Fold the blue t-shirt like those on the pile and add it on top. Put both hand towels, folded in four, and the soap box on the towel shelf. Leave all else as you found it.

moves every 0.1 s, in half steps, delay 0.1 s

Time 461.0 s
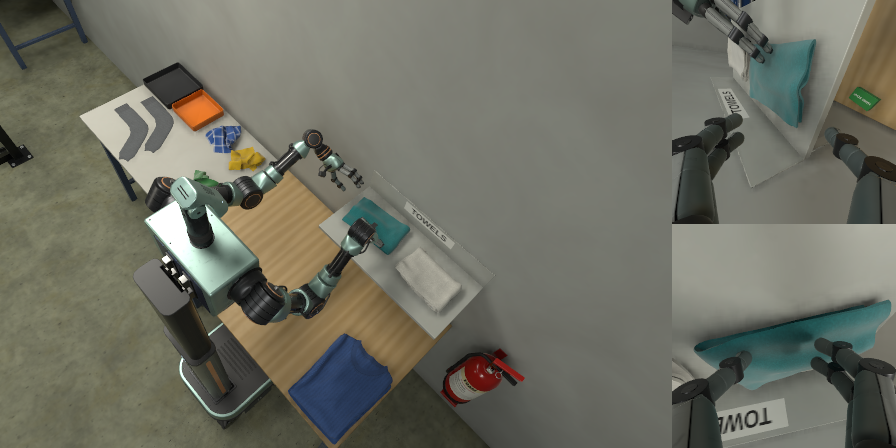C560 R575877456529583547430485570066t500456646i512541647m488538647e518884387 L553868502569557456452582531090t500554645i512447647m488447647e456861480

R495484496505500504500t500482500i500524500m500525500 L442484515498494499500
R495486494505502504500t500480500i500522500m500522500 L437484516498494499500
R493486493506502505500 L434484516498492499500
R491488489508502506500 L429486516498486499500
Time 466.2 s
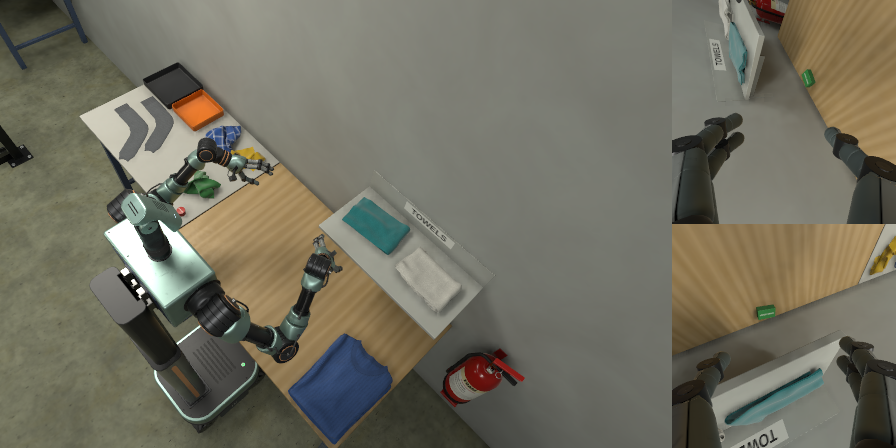C560 R537886436521577560439462570120t500431645i512568647m488568647e498897351 L468875509585553495447585503090t500554645i512447647m488447647e367896482

R500540500e501544506 L498540499e504544501
R500540500e499542504 L498540499e503542500
R498542499e499542502 L498542499e501542498
R498540496e499542502 L497540498e503542500
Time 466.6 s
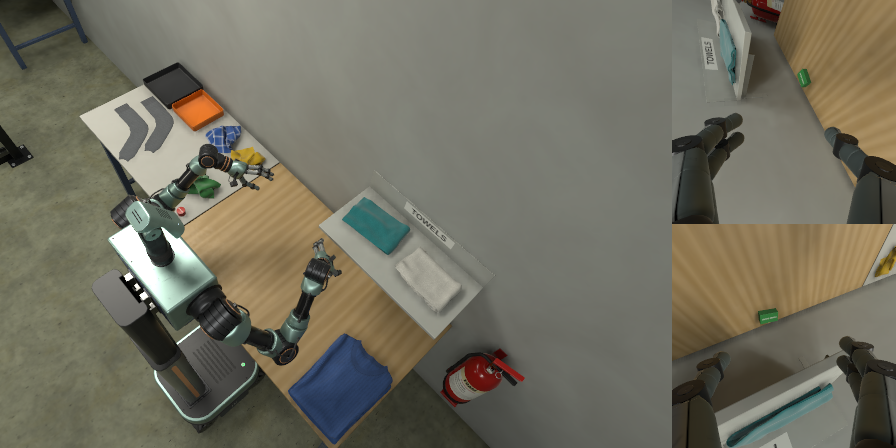C560 R537895436521577560439462570120t500431645i512568647m488568647e498906352 L468884509585553495447585503090t500554645i512447647m488447647e367905482

R498536496e502542504 L497536498e504542501
R497540498e500542503 L498540499e504544501
R498544499e498544503 L498544499e504546498
R498542499e499544504 L498542499e503544500
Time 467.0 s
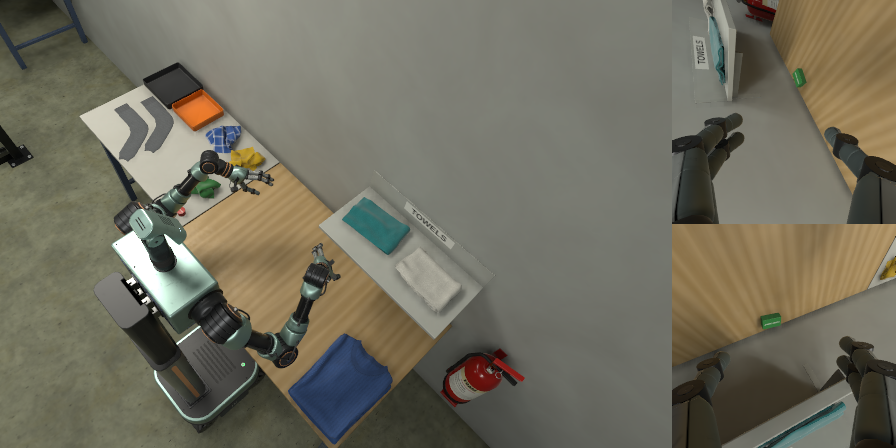C560 R537904436521577560439462570120t500431645i512568647m488568647e498915352 L468893509585553495447585503090t500554645i512447647m488447647e367914482

R498542499e500544503 L498542499e503544500
R498538499e502542504 L498538499e504542501
R500540497e500542503 L497540498e503544500
R500540497e500542503 L498540496e503544500
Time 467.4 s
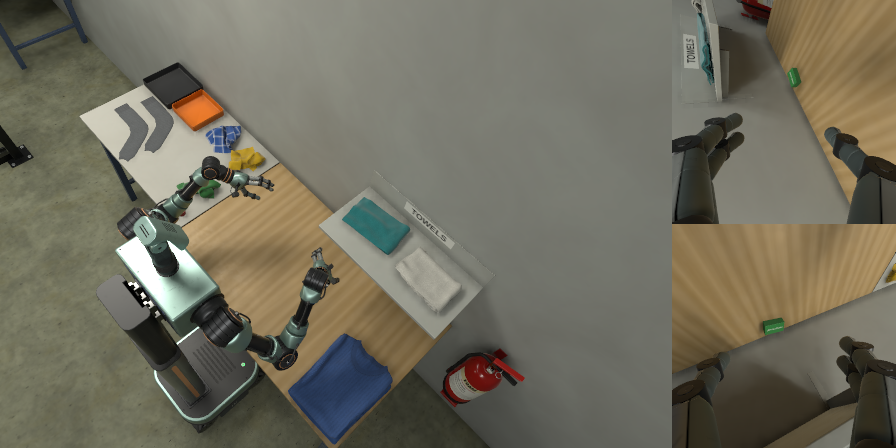C560 R537913436521577560439462570120t500431645i512568647m488568647e498924352 L468902509585553495447585503090t500554645i512447647m488447647e367923482

R498542499e499544502 L498542499e503544500
R498540499e499544504 L498540499e504544501
R498540499e500544503 L498540499e503544500
R498540499e500544503 L498540499e503544500
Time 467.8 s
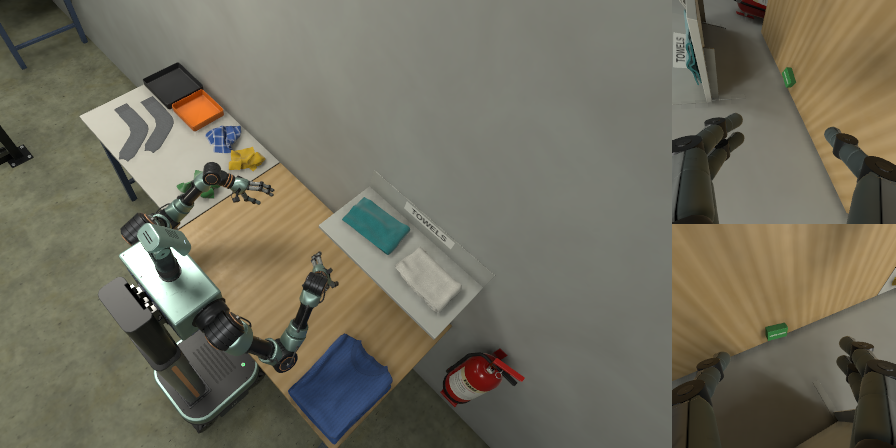C560 R537922436521577560439462570120t500431645i512568647m488568647e498933352 L468911509585553495447585503090t500554645i512447647m488447647e367932482

R497542498e499544502 L498542499e503544500
R497542498e499544502 L498542499e503544500
R500540497e500542503 L498540499e503544500
R500534497e504540505 L498534499e504540501
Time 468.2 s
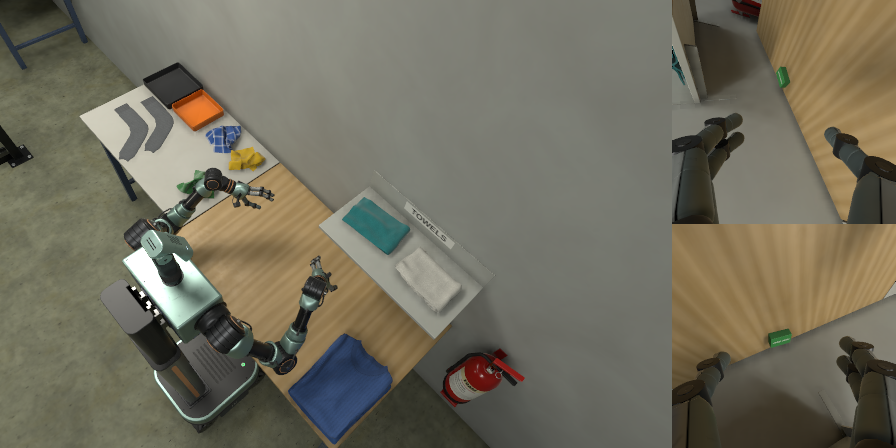C560 R537932436521577560439462570120t500431645i512568647m488568647e498943352 L468920509585553495447585503090t500554645i512447647m488447647e367942482

R498528499e507538507 L497528498e508538506
R498518499e504528508 L497518498e506528505
R498510499 L498510499
hold
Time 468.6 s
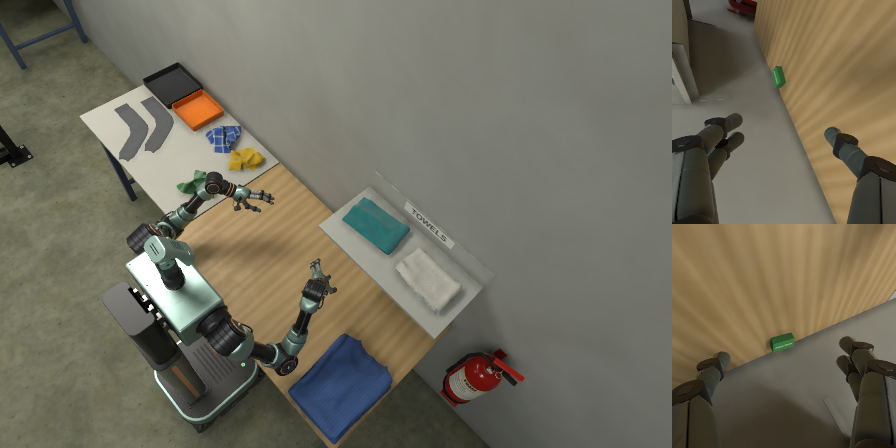C560 R537937436522577560439462570120t500431645i512568647m488568647e499950352 L468926509585553495447585503090t500554645i512447647m488447647e368949484

hold
hold
hold
R509514514497500493500
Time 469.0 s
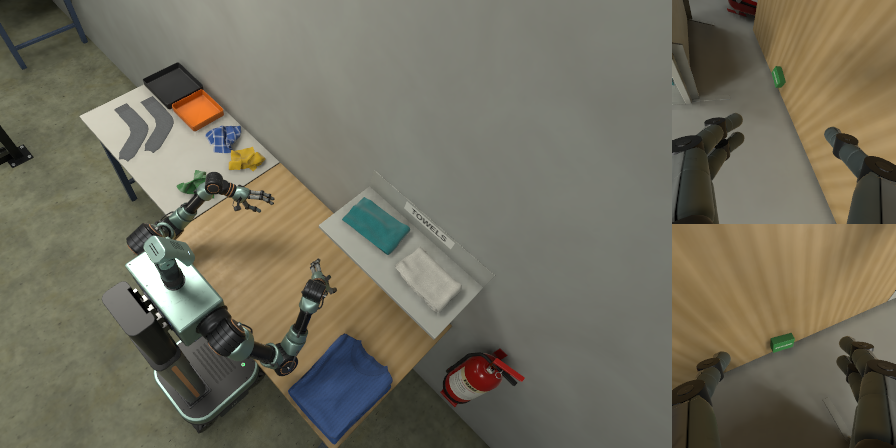C560 R537937436521577560439462570120t500431645i512568647m488568647e499950352 L468926509585553495447585503090t500554645i512447647m488447647e368949483

R519526528497498488500
R524534539494498484500
R528536543492498480500
R534542552492498477500
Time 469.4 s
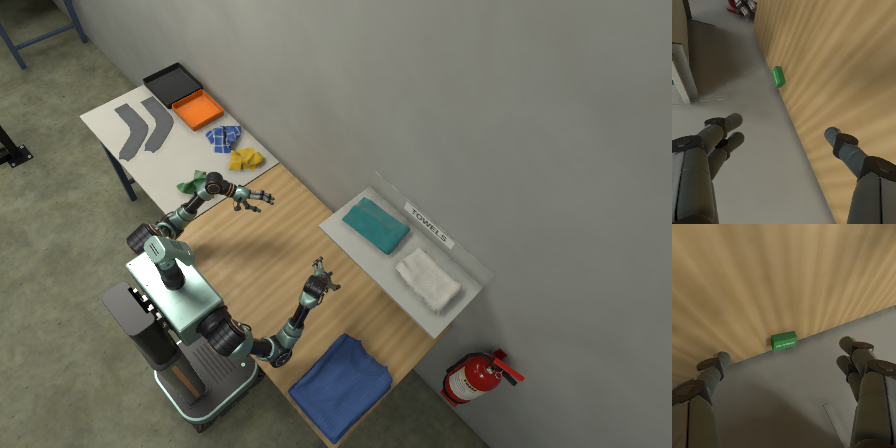C560 R542944443529576558434472570120t500431645i512568647m488568647e490955364 L468926509585553495447585503090t500554645i512447647m488447647e368949483

R538546557492498477500
R542550565492498474500
R546550570491498471500
R546550573494506478500
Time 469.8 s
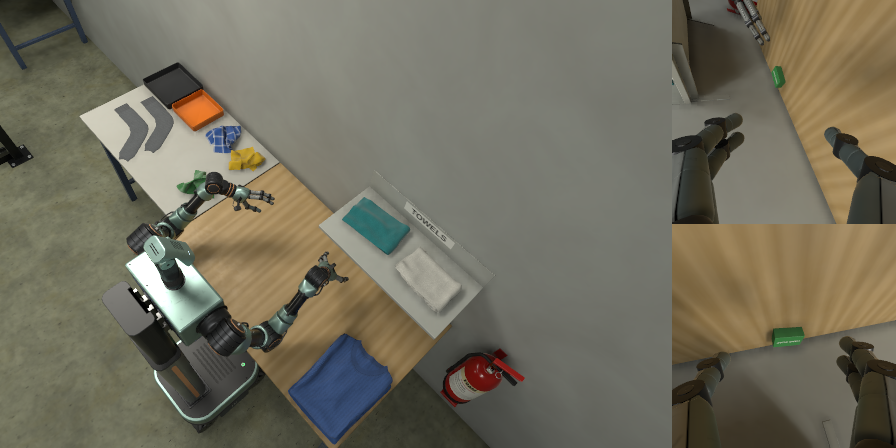C560 R550953455539574555430486570120t500431645i512568647m488568647e482956375 L468926509585553495447585503090t500554645i512447647m488447647e368949483

R546548573497512488500
R545544572499516492500
R541538566499518494500
R536532560501516496500
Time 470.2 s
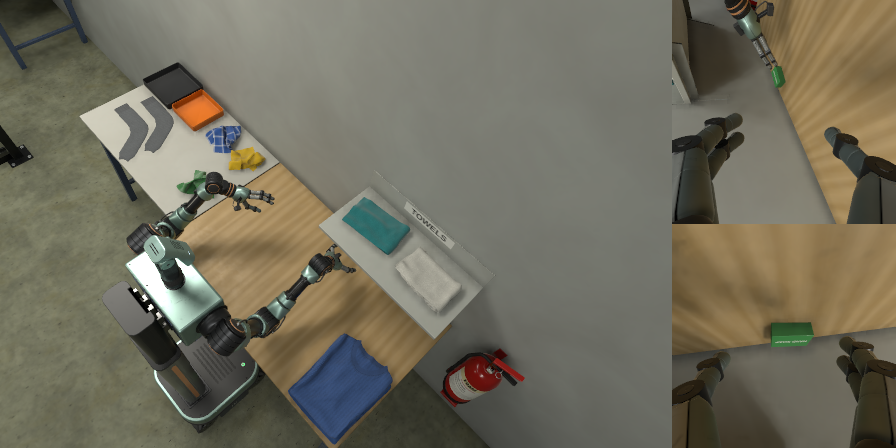C560 R559964471550572548435494576120t500431645i512568647m488568647e478952388 L468926509585553495447585503090t500554645i512447647m488447647e368949483

R533526553502514497500
R529524548501512498500
R525520540501512498500
R515510523
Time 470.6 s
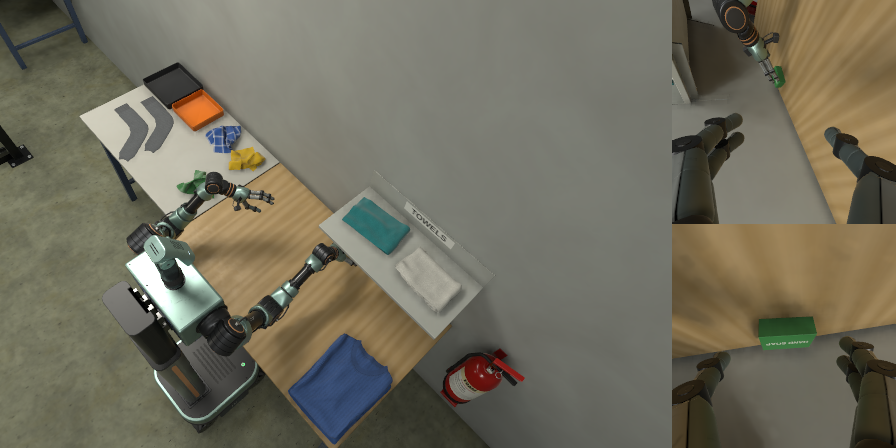C560 R566970483556571543443495582120t500431645i512568647m488568647e482943399 L468926509585553495447585503090t500554645i512447647m488447647e368949483

hold
hold
hold
hold
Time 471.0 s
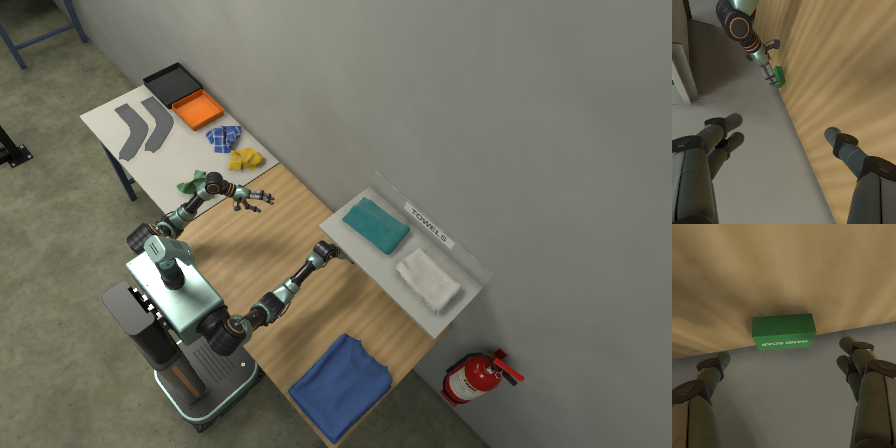C560 R567971485556571543444495583120t500431645i512568647m488568647e483942400 L468926509585553495447585503090t500554645i512447647m488447647e368949483

hold
R500500497 L500498497
R501500496
hold
hold
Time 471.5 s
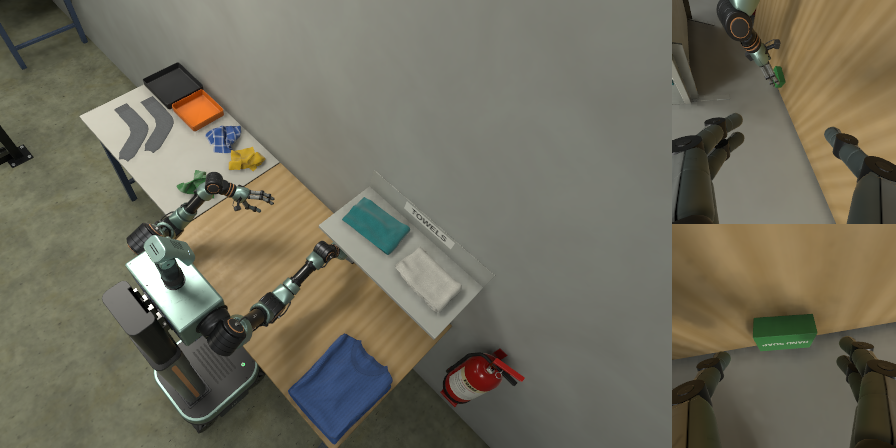C560 R567971484556571543444495583120t500431645i512568647m488568647e483942400 L468926509585553495447585503090t500554645i512447647m488447647e368950483

hold
R505506504498500499500t500504500i500499500m500499500
R513516509500502497500t500510502i500494502m500494502
R519526514498502496500t500504500i500498500m500499500
R522530518498502496500t500509502i500493502m500493502
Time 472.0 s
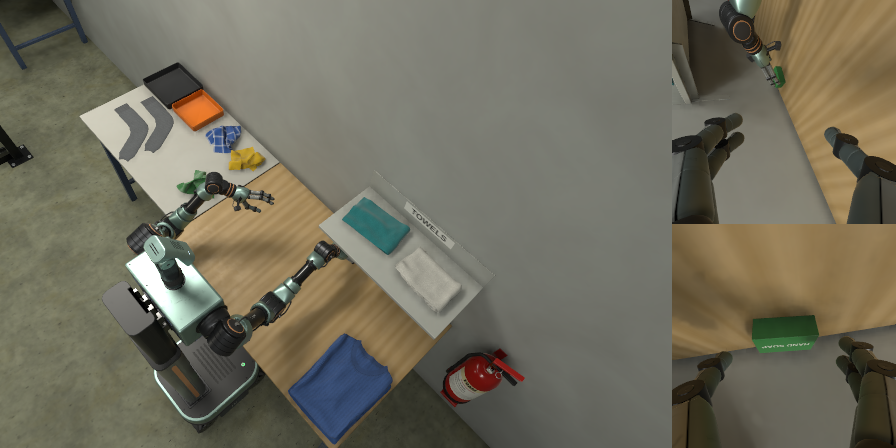C560 R569973485557571542444496583115t500435646i512567647m488566647e484941400 L468926509585553495447585503090t500554645i512447647m488447647e368950483

R523532519498502496500t500514502i500489502m500489502
R523530519t500495499i500502499m500502499
R519524514500500497500i500505498
R515520511500500497500
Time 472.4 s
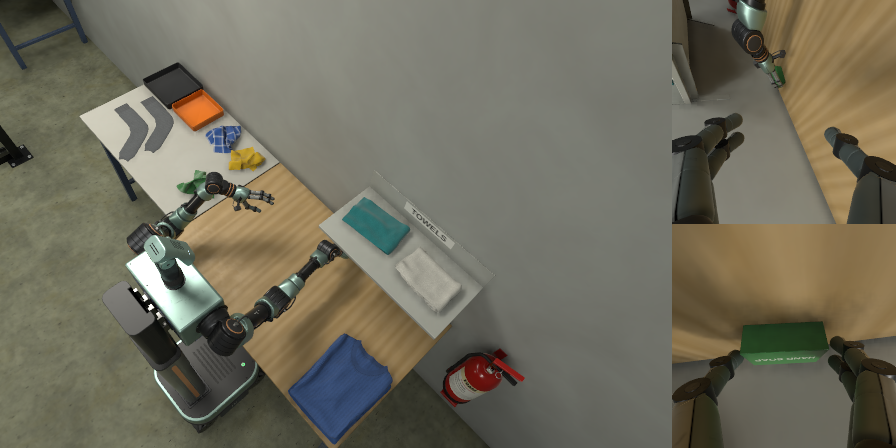C560 R574980490559570540445499584096t500445648i512559649m488558649e489934404 L468926509585553495447585503090t500554645i512447647m488447647e368950483

R508512503
hold
hold
hold
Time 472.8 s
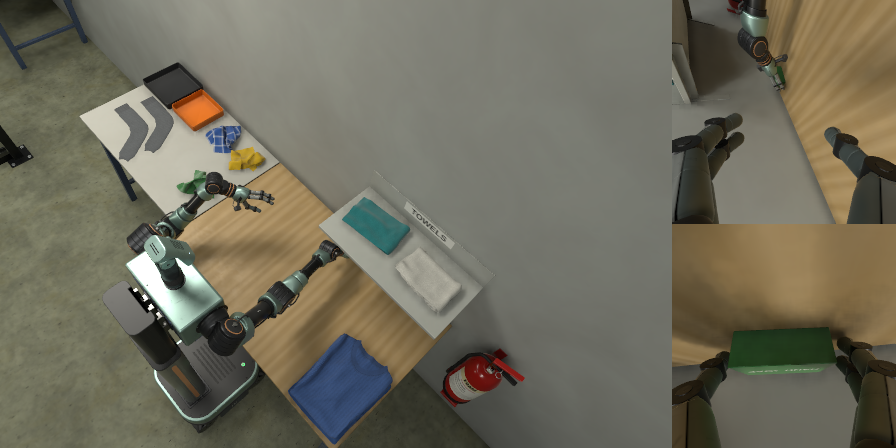C560 R576983492560569540445500584115t500433646i512566647m488566647e492929407 L468926509585553495447585503090t500554645i512447647m488447647e368950483

hold
hold
R498496496
hold
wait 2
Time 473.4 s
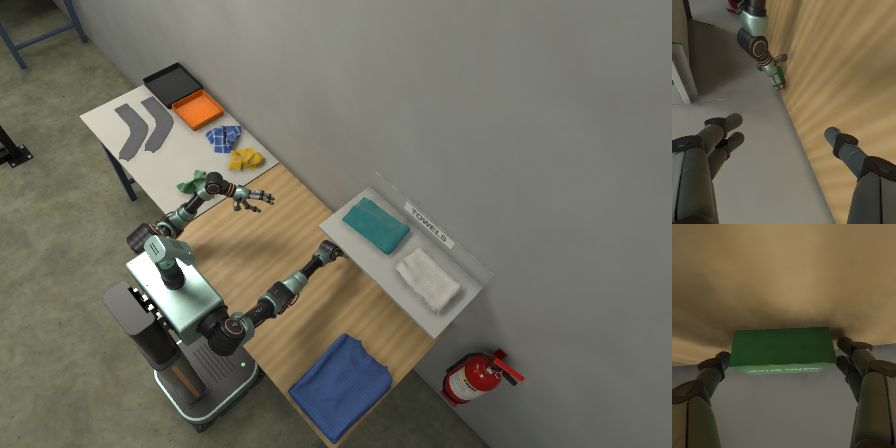C560 R576983492560569540445500584116t500433645i512566647m488566647e492929406 L468926509585553495447585503090t500554645i512447647m488447647e368950483

Rt500505500i500496500m500497500
Rt500513500i500489500m500489500
Ri500489500
Rt500509500i500489500m500489500
Ri500489500m500489500
Rt500504500i500489500m500489500
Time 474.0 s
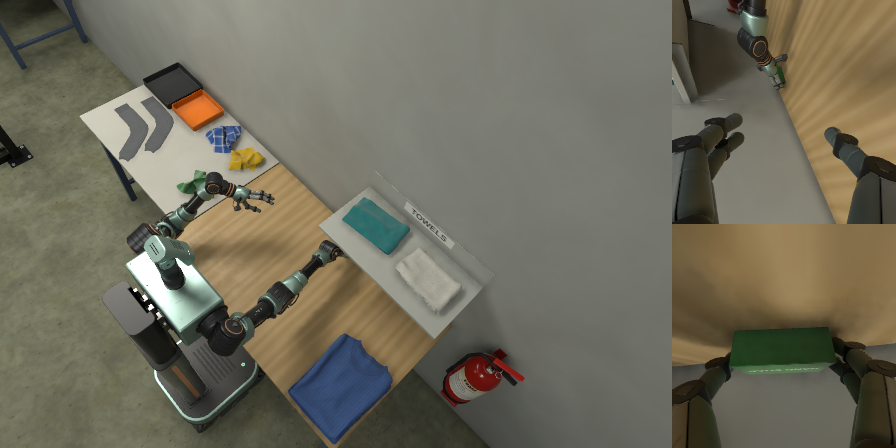C560 R576983492560569540445500584093t500445645i512555647m488555647e492929406 L468926509585553495447585503090t500554645i512447647m488447647e368950483

Rt500494500i500501500m500501500
Rt500502501i500498500m500499500
Rt500510501i500494500m500496500
Rt500519500i500485499m500485499
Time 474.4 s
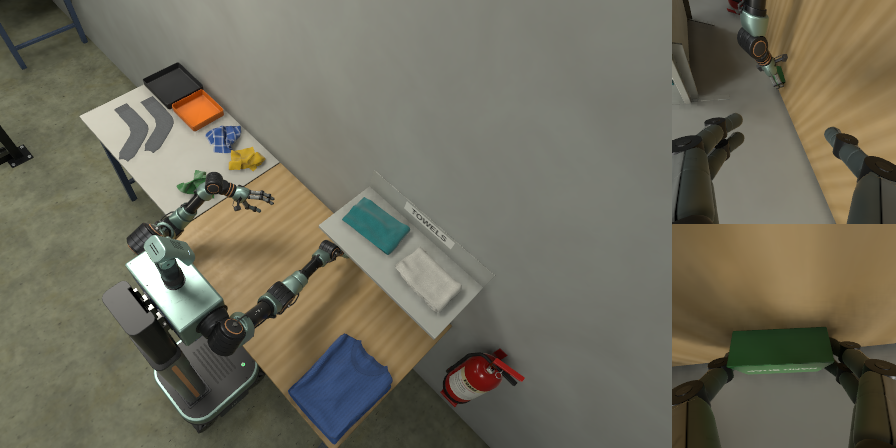C560 R576983492560569540445500584090t500443646i512550647m488550647e492929406 L468926509585553495447585503090t500554645i512447647m488447647e368950483

Ri500485499
Rt500516499i500483499m500485499
hold
hold
Rt500517500
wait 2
R495480494498502499500
R493464490
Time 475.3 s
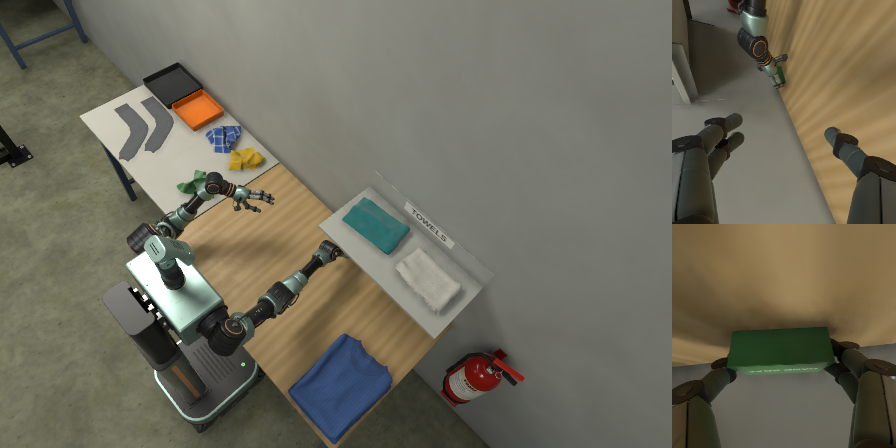C560 R576983492560569540445500584085t500446645i512548646m488548647e492929406 L468926509585553495447585503090t500554645i512447647m488447647e368950483

R489456487
R486464485500498500500
R483470483
R480476476500496500500
